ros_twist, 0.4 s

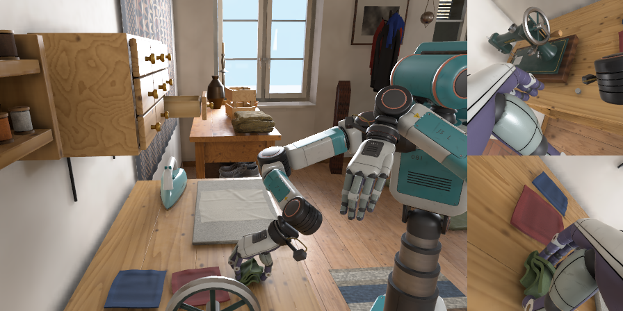R 607 -298 20, -3 -17 -98, 63 -77 11, 51, tips 15 8 122, 21 73 123, 4 75 123, -12 74 120, -28 89 104. L 515 -78 265, 0 0 -100, -100 0 0, 93, tips 15 10 122, 21 -103 119, 4 -105 123, -13 -106 119, -28 -102 98. Camera 1149 123 570, -72 -62 -31, -65 76 0

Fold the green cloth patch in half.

right_twist: {linear: {x: -0.001, y: 0.001, z: 0.005}, angular: {x: -0.11, y: -0.09, z: 0.00}}
right_gripper: {position: 0.051}
right_thumb: {thumb_x: 0.000, thumb_y: 0.000, thumb_z: 0.000}
right_index: {index_x: 0.000, index_y: 0.000, index_z: 0.000}
right_middle: {middle_x: 0.000, middle_y: 0.000, middle_z: 0.000}
right_ring: {ring_x: 0.000, ring_y: 0.000, ring_z: 0.000}
right_little: {little_x: 0.000, little_y: 0.000, little_z: 0.000}
left_twist: {linear: {x: 0.000, y: 0.000, z: 0.000}, angular: {x: 0.00, y: 0.00, z: 0.00}}
left_gripper: {position: 0.093}
left_thumb: {thumb_x: 0.000, thumb_y: 0.000, thumb_z: 0.000}
left_index: {index_x: 0.000, index_y: 0.000, index_z: 0.000}
left_middle: {middle_x: 0.000, middle_y: 0.000, middle_z: 0.000}
left_ring: {ring_x: 0.000, ring_y: 0.000, ring_z: 0.000}
left_little: {little_x: 0.000, little_y: 0.000, little_z: 0.000}
